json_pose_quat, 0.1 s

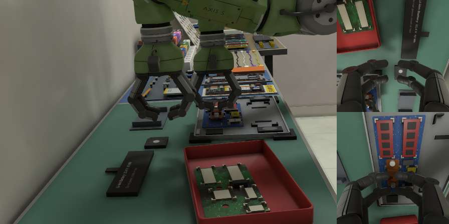R 430 89 33, 0 8 -100, -100 1 0, 10, tips 18 -14 131, 18 11 130, -18 11 131, -18 -11 131. L 529 268 76, 0 0 -100, 100 -1 0, 18, tips 18 17 131, 18 -17 130, -18 -17 130, -18 17 130. Base. Camera 419 1044 324, 12 -95 -29, -99 -10 -8
{"right": {"position": [0.430, 0.089, 0.033], "rotation": [0.029, -0.701, 0.711, 0.031], "gripper": 0.010, "thumb": [0.018, -0.014, 0.131], "index": [0.018, 0.011, 0.130], "middle": [-0.018, 0.011, 0.131], "ring": [-0.018, -0.011, 0.131]}, "left": {"position": [0.529, 0.268, 0.076], "rotation": [0.001, 0.712, 0.702, 0.000], "gripper": 0.018, "thumb": [0.018, 0.017, 0.131], "index": [0.018, -0.017, 0.130], "middle": [-0.018, -0.017, 0.130], "ring": [-0.018, 0.017, 0.130]}, "base": [0.000, 0.000, 0.000]}

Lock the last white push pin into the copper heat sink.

{"right": {"gripper": 0.002, "thumb": [0.018, -0.010, 0.131], "index": [0.018, 0.006, 0.130], "middle": [-0.018, 0.006, 0.131], "ring": [-0.018, -0.006, 0.131]}, "left": {"position": [0.529, 0.269, 0.076]}}
